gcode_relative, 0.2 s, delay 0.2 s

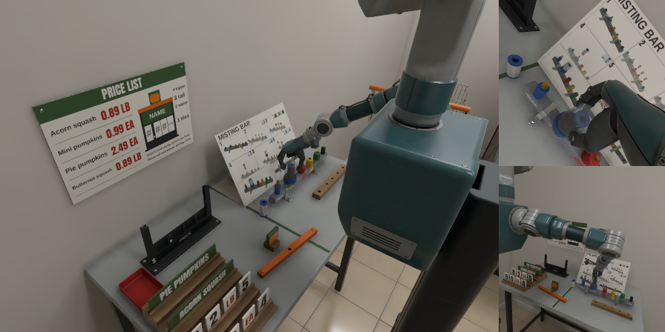R 470 -394 126, -1 -1 -100, 94 33 -1, 41, tips 15 18 124, 24 74 125, 6 75 126, -10 42 56, -22 41 51. Base. Camera -9 523 833, 49 -66 -57, -80 -60 0

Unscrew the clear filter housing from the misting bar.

G91 G1 X-1.0 Y0.3 Z-0.1 A0.1 B-0.1 C13.4 S26.3
